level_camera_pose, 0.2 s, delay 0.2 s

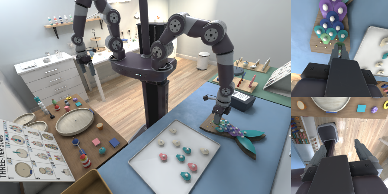R -433 389 884, 0 100 0, -83 0 56, 94. L 376 613 576, 0 100 -1, -73 -1 -68, 12. Base. Camera 1489, -4 58 81, 100 8 0
R392597471500600500417500556094 L594653394500600499427499432012 B500500500

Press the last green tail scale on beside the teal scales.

L598655395501600500427500431000
